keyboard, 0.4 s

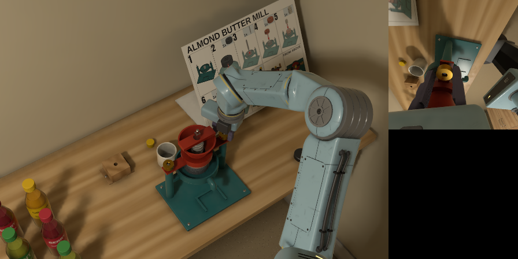R 99 1093 840, 0 100 1, 85 0 -53, 35. Base. Camera 2062, 1 79 62, 100 -1 0

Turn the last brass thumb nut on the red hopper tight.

> a1 w4 q15 x35
